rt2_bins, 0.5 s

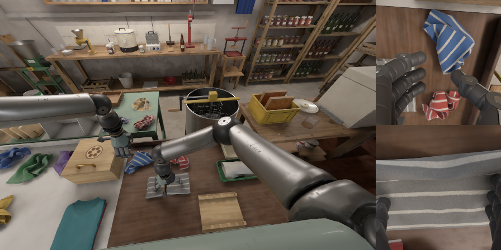R 395 76 17, 1 0 -100, -1 100 0, 126, tips 0 -74 145, 23 73 147, 0 72 147, -23 72 147. L 530 272 196, -1 1 -100, 100 0 -1, 32, tips 0 26 145, 23 -24 147, 0 -24 147, -23 -24 146. Base. Camera 135 -7 780, 68 -8 -73, -11 -99 0

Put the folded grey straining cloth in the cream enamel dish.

0 127 129 128 128 128 128 25 128 137 130 128 122 129 128 124 130 128 123 129 128 128 128 128 128 128 190 128 128 128 128 128 128 128 128 128 128 128 128 128 128 128
